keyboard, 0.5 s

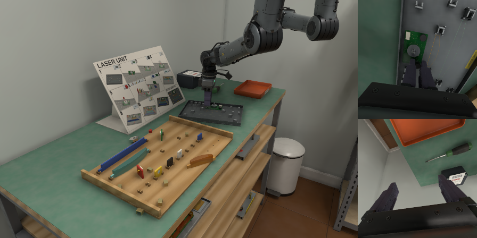R 386 296 1473, -36 88 31, -65 0 -76, 94. L 134 465 1131, -1 100 0, -27 -1 -96, 13. Base. Camera 499, 0 44 90, 100 0 0

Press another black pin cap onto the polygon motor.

L> d1 f15 x13
